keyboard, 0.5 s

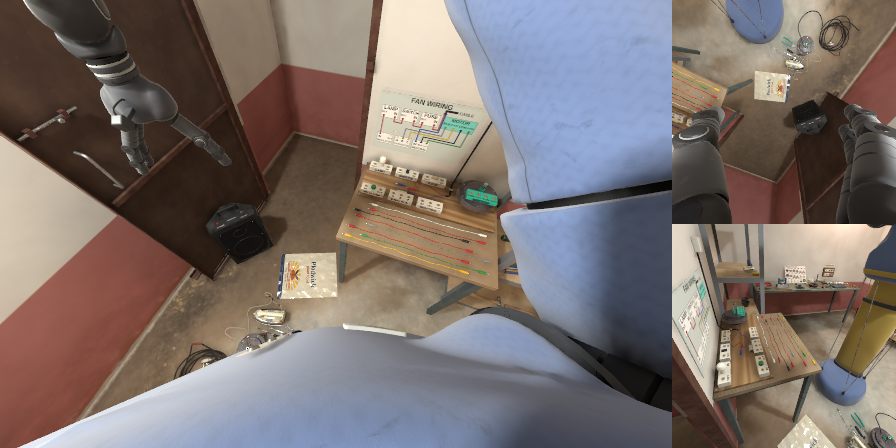R -354 360 403, 0 100 0, -100 0 -8, 152, tips 0 -92 177, 15 90 178, -15 90 178. Base. Camera 1735, 0 85 53, 100 0 0

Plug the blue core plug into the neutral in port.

> d40 f58 w40 i1 e16 j9 x18 thumb 0 13 0 index 0 -13 0 middle 0 -13 0
